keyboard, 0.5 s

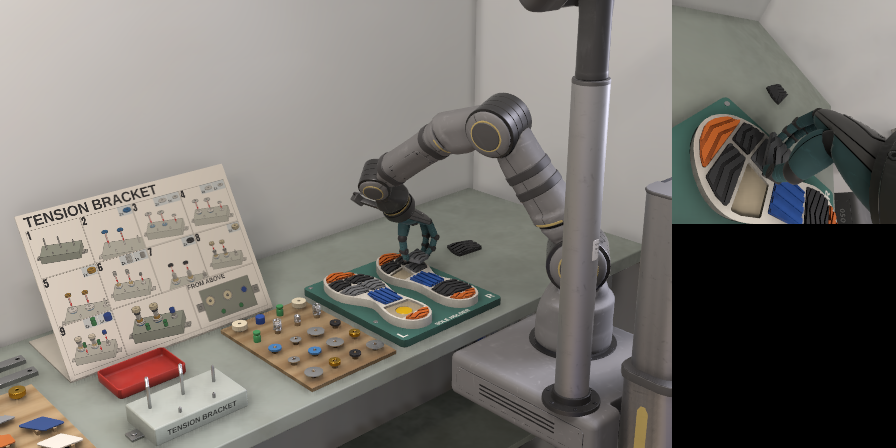R 136 781 1784, 0 100 1, 81 -1 59, 36, tips 13 14 105, 18 64 106, 3 63 105. Base. Camera 844, -1 37 93, 100 4 0

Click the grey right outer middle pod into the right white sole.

> a14 f7 s12 e1 x15
